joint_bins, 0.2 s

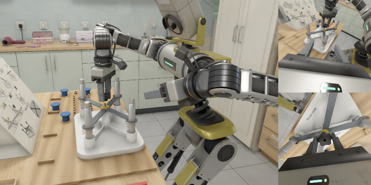R joints 108 14 -91 99 -72 91 -61, 377 7 170, 0 0 -100, 57 82 0, 45. L joints 89 120 -72 130 -22 67 -62, 267 279 274, 34 -85 -40, -93 -37 0, 68. Torso joints 327. Base. Camera 507 854 507, -28 -89 -35, -96 30 2

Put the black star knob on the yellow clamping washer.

127 127 126 129 126 127 129 81 128 128 128 128 128 128 128 157 128 128 128 128
